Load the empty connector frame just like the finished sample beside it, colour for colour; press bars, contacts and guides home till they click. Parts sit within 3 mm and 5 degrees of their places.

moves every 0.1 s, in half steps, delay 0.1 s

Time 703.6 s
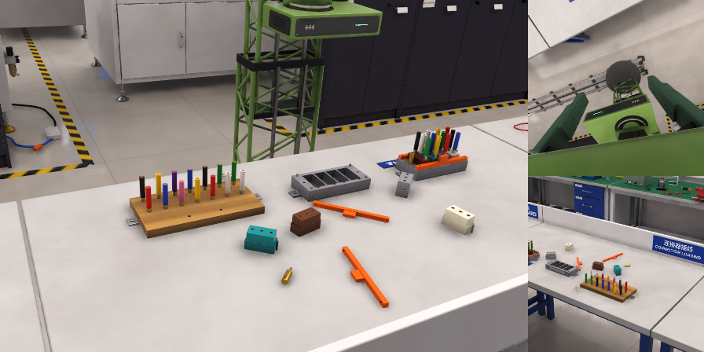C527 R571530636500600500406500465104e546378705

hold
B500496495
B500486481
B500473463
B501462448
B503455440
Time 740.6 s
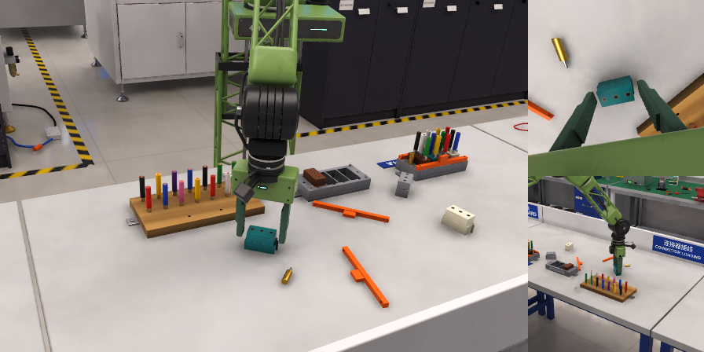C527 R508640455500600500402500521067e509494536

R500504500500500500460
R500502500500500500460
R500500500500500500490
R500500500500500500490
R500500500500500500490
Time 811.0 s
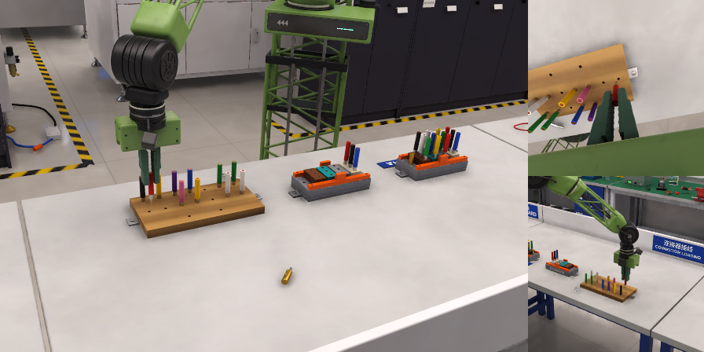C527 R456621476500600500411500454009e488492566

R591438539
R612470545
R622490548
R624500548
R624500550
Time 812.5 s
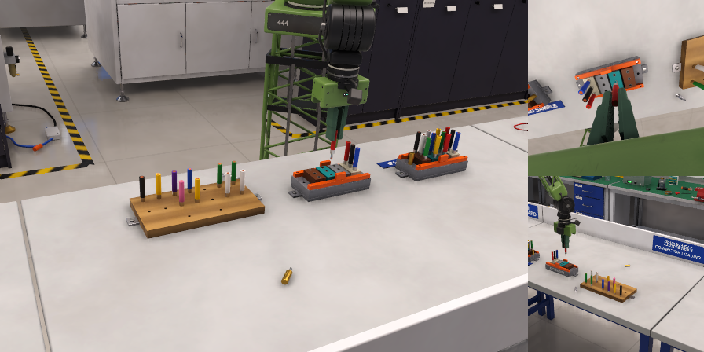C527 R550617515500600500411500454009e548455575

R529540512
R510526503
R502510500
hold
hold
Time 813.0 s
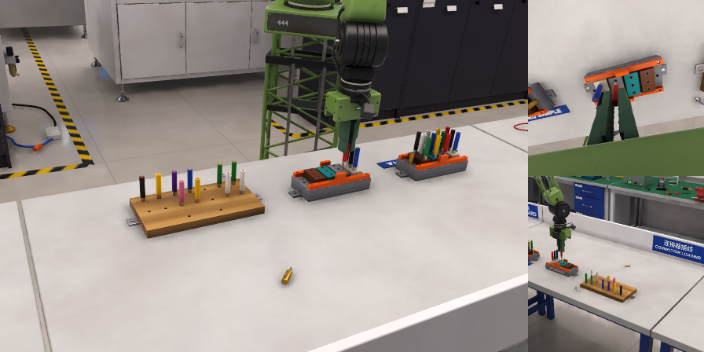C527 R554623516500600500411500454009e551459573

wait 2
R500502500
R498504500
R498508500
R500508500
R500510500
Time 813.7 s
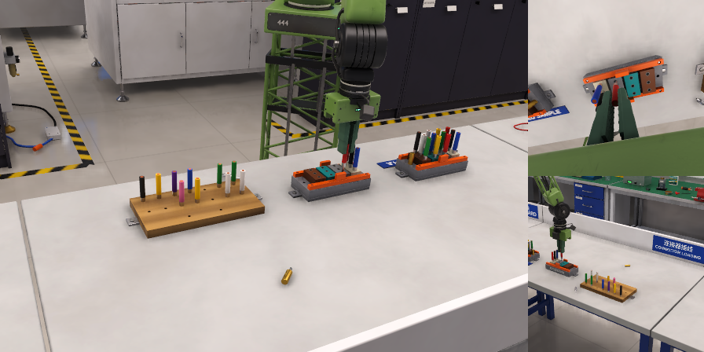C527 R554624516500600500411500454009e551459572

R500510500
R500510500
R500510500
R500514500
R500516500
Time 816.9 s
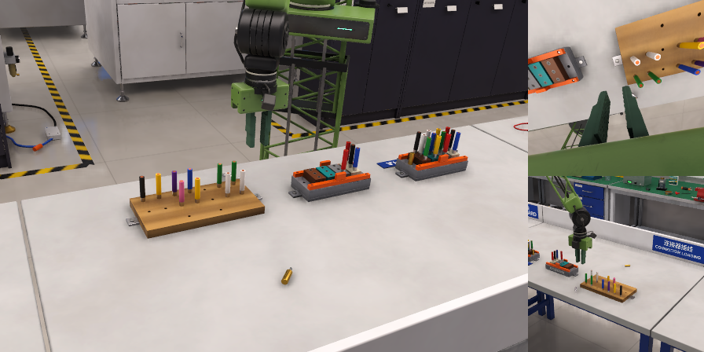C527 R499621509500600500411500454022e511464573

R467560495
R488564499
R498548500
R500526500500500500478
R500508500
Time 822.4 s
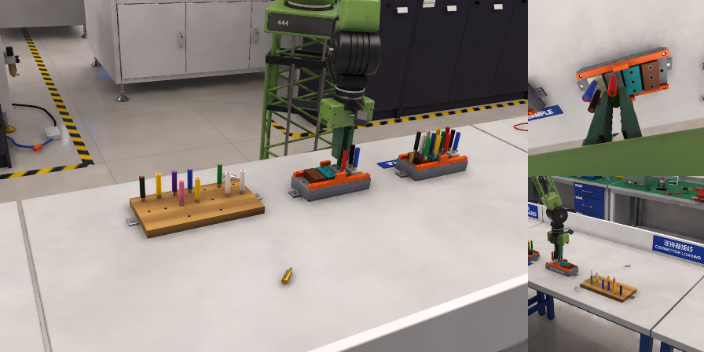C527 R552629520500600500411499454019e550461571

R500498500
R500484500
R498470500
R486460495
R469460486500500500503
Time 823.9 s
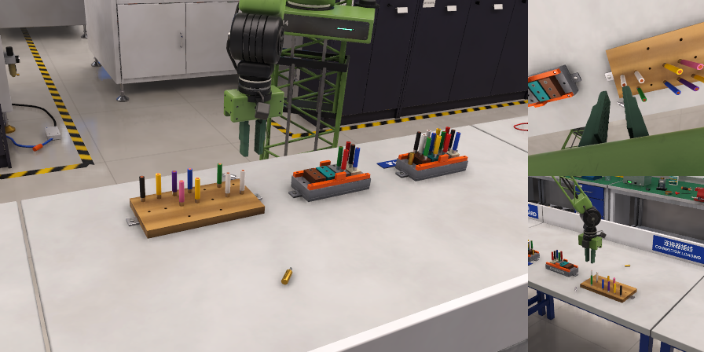C527 R495619495500600500411500454022e509471570

R404522460
R429540470
R462562481
R485568493
R496550498
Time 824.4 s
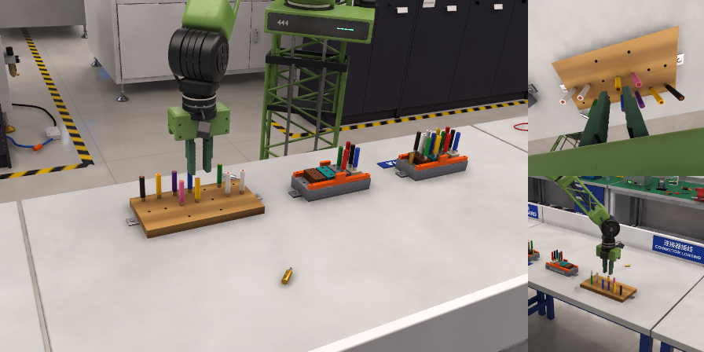C527 R475628486500600500411501454022e498484566

R500528500498500500478
R500510500
R502506500
hold
hold
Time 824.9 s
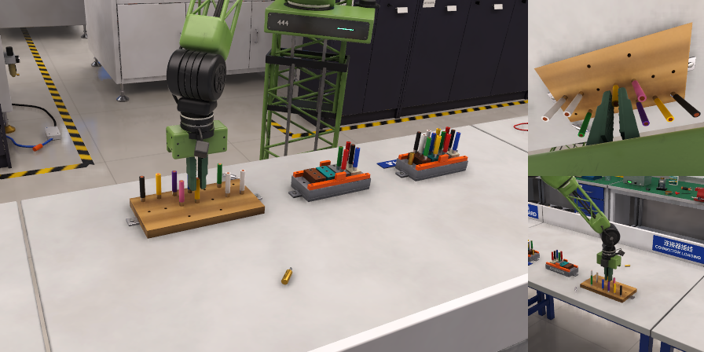C527 R475635486500600500411500454010e497489564

hold
hold
R500484502
R504462502
R517426509
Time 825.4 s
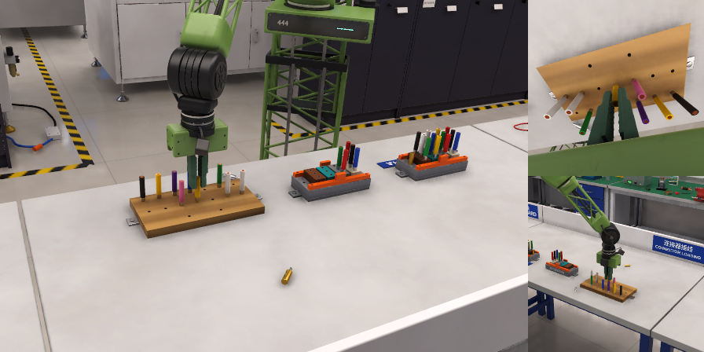C527 R475633486500600499411500454009e498488564

R536402517
R567412535502500500500
R594442549
R615474555
R621492558
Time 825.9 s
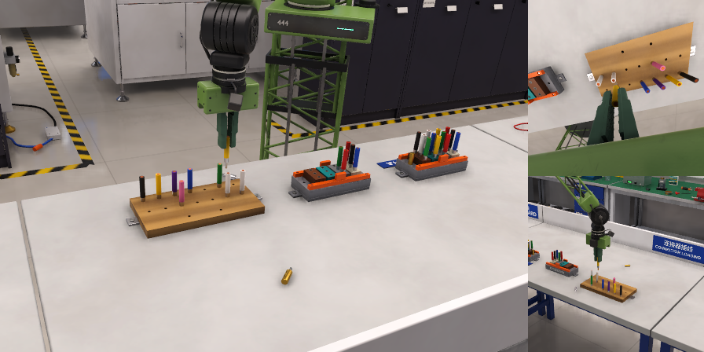C527 R492614495500600499411500454009e508467572

R623500560
R623502560
R623500562
R621500560
R619506559
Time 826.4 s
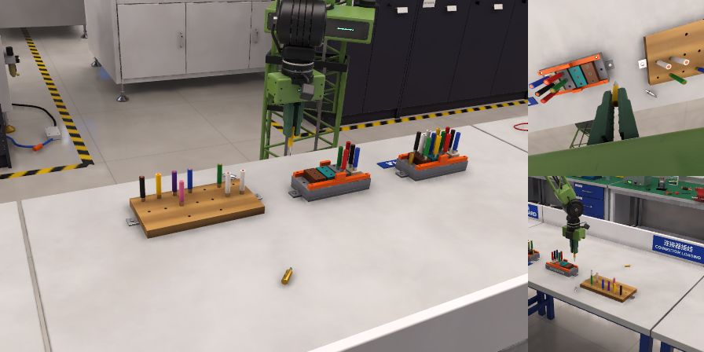C527 R529613514500600500411500454009e533453577

R611514555
R588534543
R561546529
R531542516
R511524507500500500500
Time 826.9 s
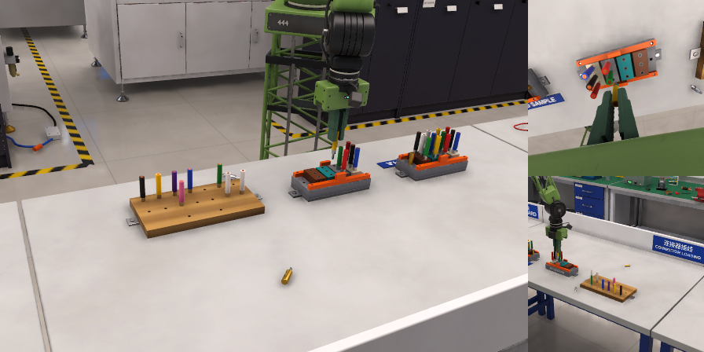C527 R550622524500600500411500454009e548455575

R500510500
hold
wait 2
R500500500
R500502500
R500504500
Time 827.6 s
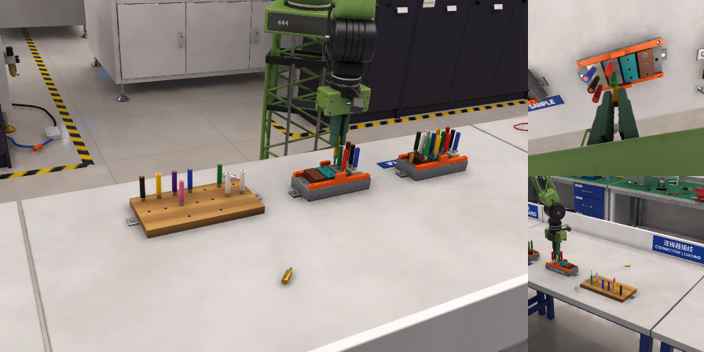C527 R550623524500600500411500454009e548456575

R500508500
R500510500
R500510500
R500508500
R500508500
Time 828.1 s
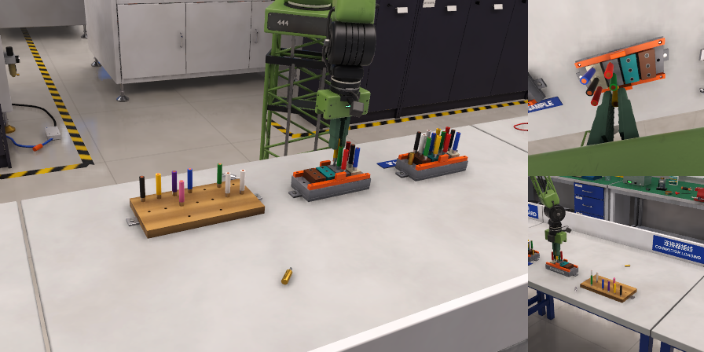C527 R550625524500600500411500454009e548457573

R500510500
R500512500
R500512500
R500512500
R500516500
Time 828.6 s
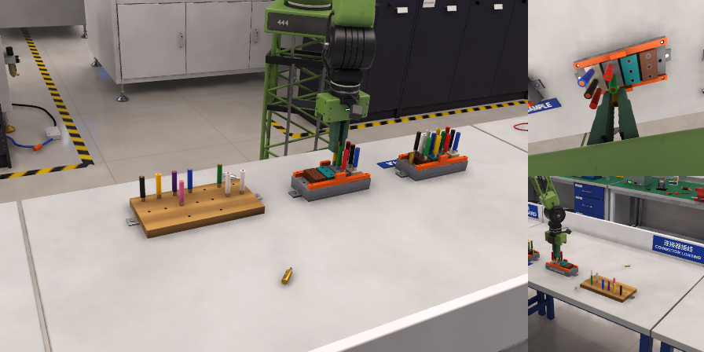C527 R550627524500600500411500454009e548459573

R500518500
R500516500
R500514500
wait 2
R500508500
R500502500500500500510
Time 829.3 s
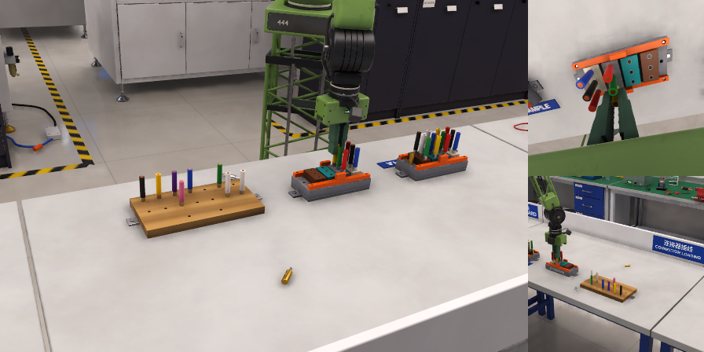C527 R550628524500600500411500454009e548460572

R500500500
hold
hold
R500498500
R500486500
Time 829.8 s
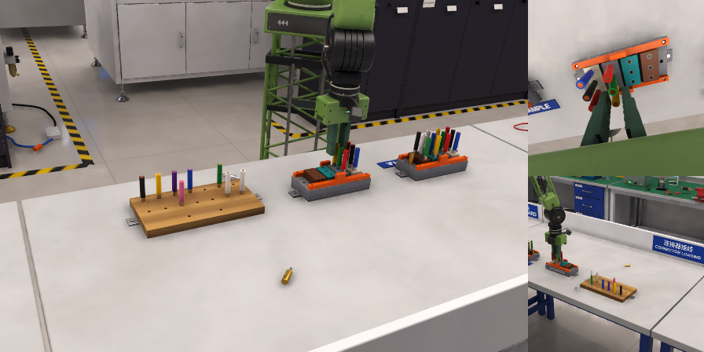C527 R550628524500600500411500454019e548459572

R498472500
R490460497
R477458492500500500503
R450472482
R423490472
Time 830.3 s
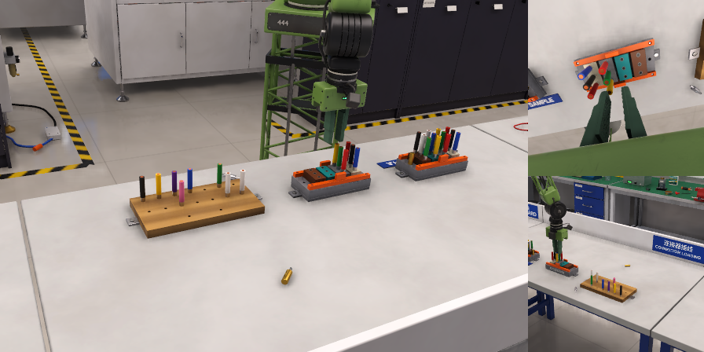C527 R546620523500600500411500454022e546454576

R401500462
R386500457
R380500458
R380502458
R382500455
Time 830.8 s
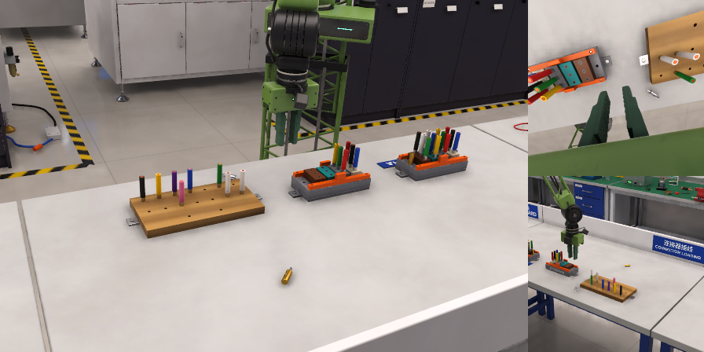C527 R517619512500600500411500454022e527458574

R382500455
R380502456
R380500456
R380500458
R382502457
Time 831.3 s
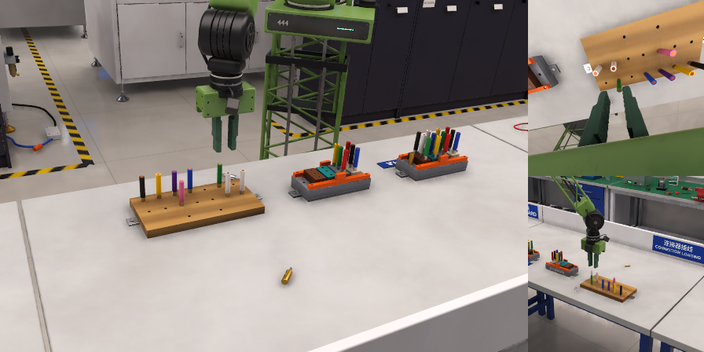C527 R481619498500600500411500454022e502469572

R386504457
R394510460
R419528470
R446548480
R471562488
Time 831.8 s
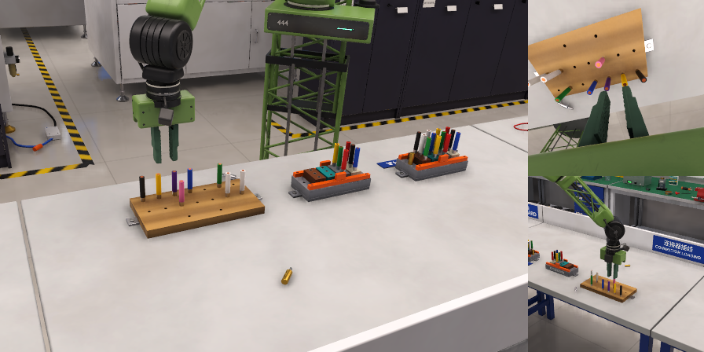C527 R456625489500600500411500454022e486485570

R490564495
R500546498
R502524502500500500478
R500508502
hold
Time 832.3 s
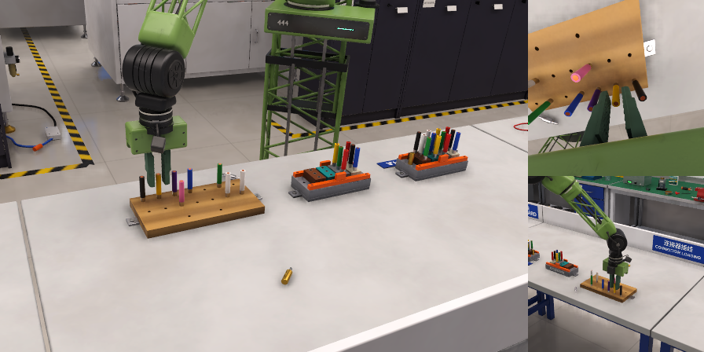C527 R455635489500600500411500454015e485493567

hold
hold
R500486500
R500468500
R504434502
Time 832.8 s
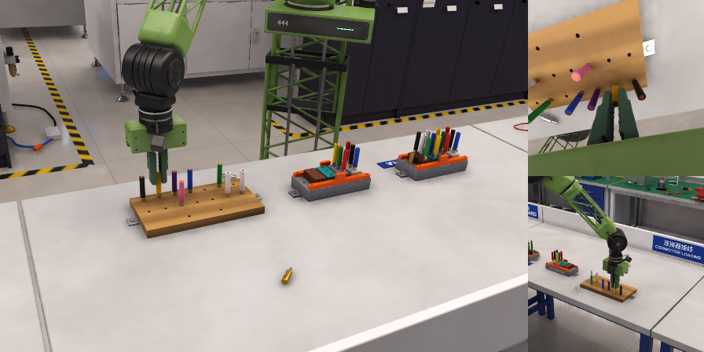C527 R455633488500600500411500454009e485492567

R512412503
R537412509
R561434515
R590466521
R609488527
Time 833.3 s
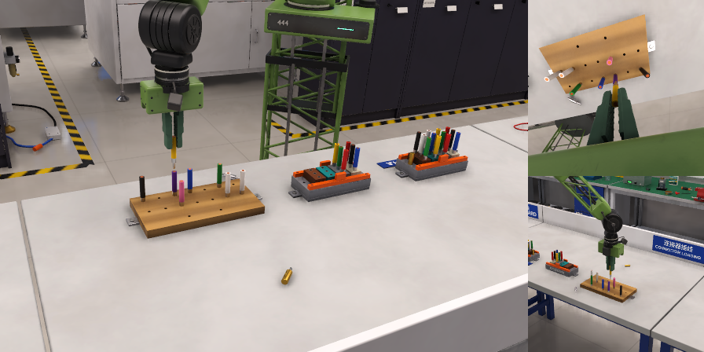C527 R468613492500600500411500454009e495472573

R619498530
R621500532
R621500530500500500500
R623500530
R623500532
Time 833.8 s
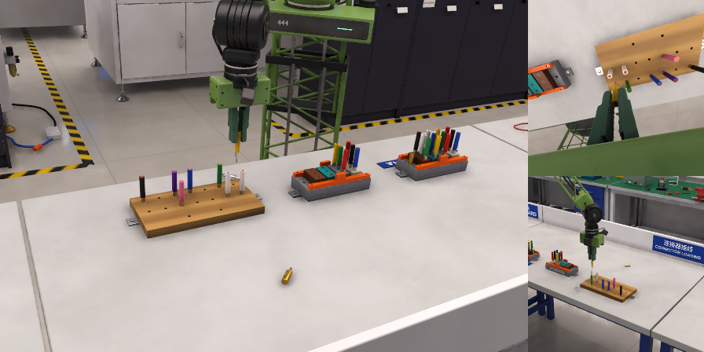C527 R497613500500600500411499454009e511463573

R623498532
R623500530
R621502530
R615510531
R604520526
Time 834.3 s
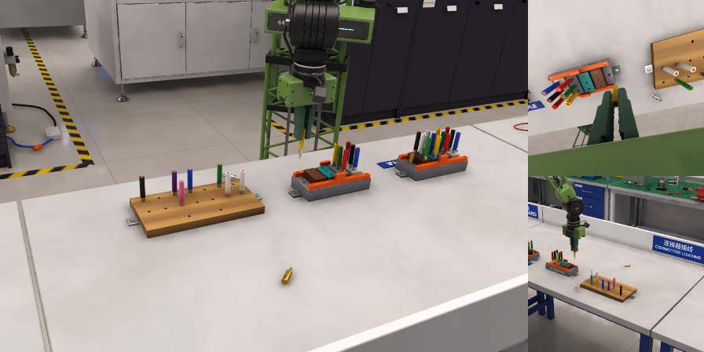C527 R531614509500600499411499454009e533456575

R578534520
R551544514
R525538506
R510522501
R502508500
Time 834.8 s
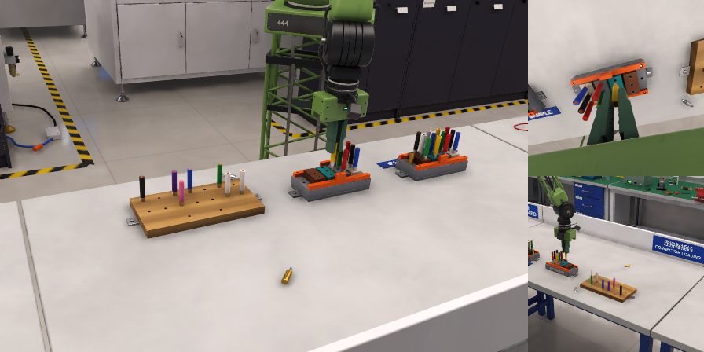C527 R547623513500600500411500454009e546460572

R500502500
hold
hold
hold
hold
R500502500
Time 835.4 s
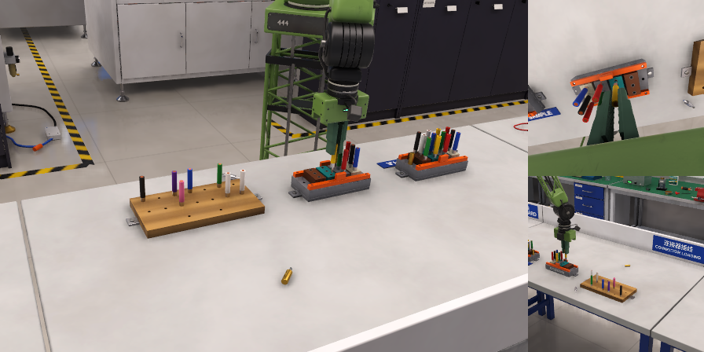C527 R547623513500600500411500454009e546460572

R500504500
R500508500
R500510500
R500510500
R500508500
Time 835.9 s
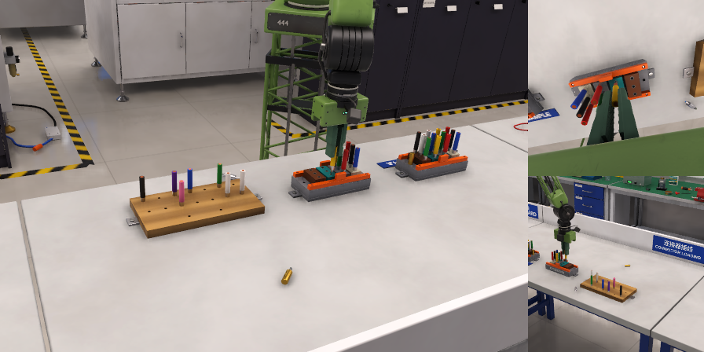C527 R547625513500600500411500454009e546461571

R500508500
R500512500
R500514500
R500514500
R500512500
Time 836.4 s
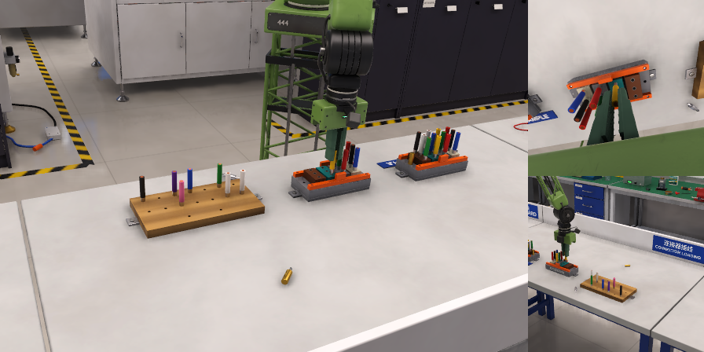C527 R547627513500600500411500454009e546463570

R500516500
R500520500
R500522500
hold
hold
